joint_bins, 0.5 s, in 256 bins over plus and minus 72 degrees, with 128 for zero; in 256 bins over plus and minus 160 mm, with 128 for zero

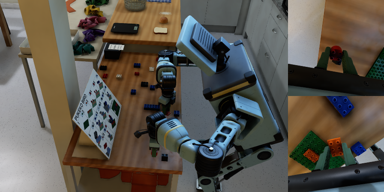R joints 114 14 -82 114 85 -99 130, 385 1 57, 1 0 -100, -51 -86 0, 31. L joints 143 67 -112 122 96 -83 53, 436 321 68, 0 0 -100, 0 -100 0, 30. Torso joints 330. Base. Camera 422 1263 1164, 6 -78 -62, -100 -8 1

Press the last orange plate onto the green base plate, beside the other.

129 100 122 114 127 132 94 0 133 131 124 127 129 127 124 0 127 128 128 128
